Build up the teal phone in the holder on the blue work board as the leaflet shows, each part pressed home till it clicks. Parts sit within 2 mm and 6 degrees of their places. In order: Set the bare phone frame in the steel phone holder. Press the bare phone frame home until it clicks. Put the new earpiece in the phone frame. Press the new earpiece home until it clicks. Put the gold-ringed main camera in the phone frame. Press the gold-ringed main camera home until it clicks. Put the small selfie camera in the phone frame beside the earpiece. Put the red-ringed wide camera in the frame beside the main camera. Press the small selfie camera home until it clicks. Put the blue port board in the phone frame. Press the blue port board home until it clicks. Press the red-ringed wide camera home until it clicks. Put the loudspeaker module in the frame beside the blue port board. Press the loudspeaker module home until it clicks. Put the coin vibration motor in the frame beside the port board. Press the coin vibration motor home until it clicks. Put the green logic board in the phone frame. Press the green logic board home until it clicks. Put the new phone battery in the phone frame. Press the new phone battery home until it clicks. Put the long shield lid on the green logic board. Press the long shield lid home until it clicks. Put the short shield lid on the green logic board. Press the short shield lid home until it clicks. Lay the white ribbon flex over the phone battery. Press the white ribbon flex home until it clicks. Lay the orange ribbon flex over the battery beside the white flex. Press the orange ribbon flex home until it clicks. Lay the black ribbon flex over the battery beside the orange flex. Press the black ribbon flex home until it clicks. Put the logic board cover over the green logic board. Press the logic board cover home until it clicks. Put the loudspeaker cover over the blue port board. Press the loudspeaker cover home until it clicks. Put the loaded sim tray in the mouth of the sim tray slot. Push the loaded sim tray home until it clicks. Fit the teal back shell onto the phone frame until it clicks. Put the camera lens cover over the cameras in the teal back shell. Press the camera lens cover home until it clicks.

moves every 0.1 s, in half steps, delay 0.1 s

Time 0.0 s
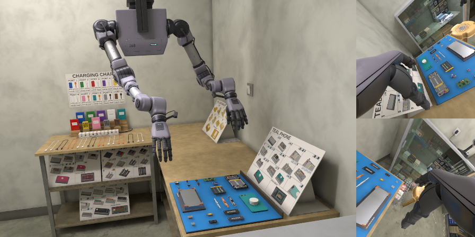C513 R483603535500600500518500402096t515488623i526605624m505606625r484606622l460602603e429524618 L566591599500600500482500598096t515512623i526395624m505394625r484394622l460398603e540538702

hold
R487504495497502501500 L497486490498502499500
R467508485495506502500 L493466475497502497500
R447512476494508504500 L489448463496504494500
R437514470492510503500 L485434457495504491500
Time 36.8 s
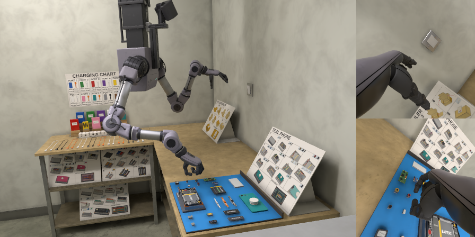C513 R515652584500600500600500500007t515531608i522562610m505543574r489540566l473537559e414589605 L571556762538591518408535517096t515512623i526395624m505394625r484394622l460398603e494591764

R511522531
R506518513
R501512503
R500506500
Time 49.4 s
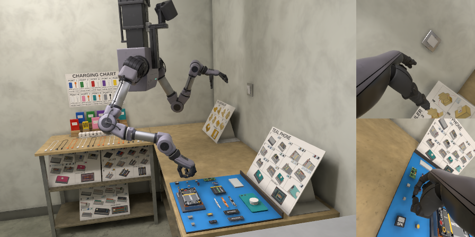C513 R506653583500600500600500503000t515536609i522555610m505543569r488541561l473539555e406582598 L571556762538591518408535517096t515512623i526395624m505394625r484394622l460398603e494591765

R515474420502498501500
R517488414500496500500
R516502418
R513514436500498500500
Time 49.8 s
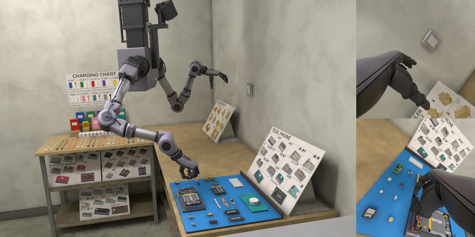C513 R509651565500600500600500505000t515536609i522555610m505543569r488541561l473539555e412574584 L571556761538591518408535517096t515512623i526395624m505394625r484394622l460398603e494591765

R508520454
R504520474
R503518488
R501512498
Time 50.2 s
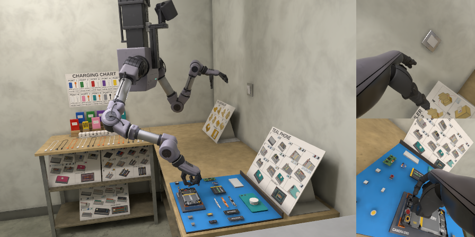C513 R510655558500600500600500505000t515536609i522555610m505543569r488541561l473539555e417575583 L571556762538591518408535517096t515512623i526395624m505394625r484394622l460398603e494591765

R500506500
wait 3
R500500500
hold
hold
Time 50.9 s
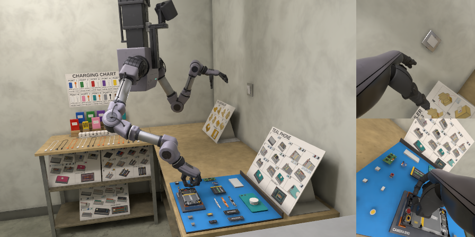C513 R510655558500600500600500505000t515536609i522555610m505543569r488541561l473539555e417576584 L571556762538591518408535517096t515512623i526395624m505394625r484394622l460398603e494591765

R500506500
R500510500
R500512500
R500508500
R500504500
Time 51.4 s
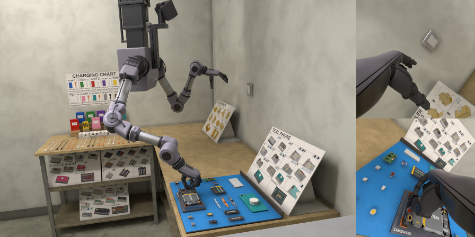C513 R510657558500600500600500505000t515536609i522555610m505543569r488541561l473539555e418577585 L571556762538591518408535517096t515512623i526395624m505394625r484394622l460398603e494591765

R500504500i500499499
Rt500501500i500501500
Rt500499500
Rt500498501i500502501
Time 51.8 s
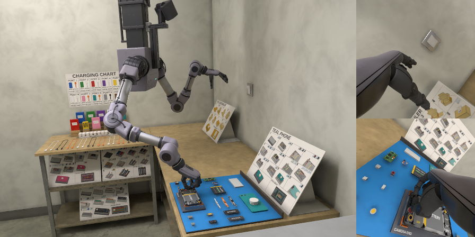C513 R510658558500600500600500505000t515537608i522554609m505543569r488541561l473539555e418577585 L571556761538591518408535517096t515512623i526395624m505394625r484394622l460398603e494591765

hold
Rt500497500i500503500
Rt500495501i500504500
Rt500494501
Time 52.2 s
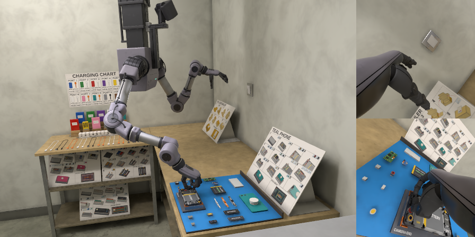C513 R510658558500600500600500505000t515535608i522557610m505543569r488541561l473539555e418578585 L571556762538591518408535517096t515512623i526395624m505394625r484394622l460398603e494591765

Rm500500501r500500501
Rt500496501i500501500
R500500500
R500494500
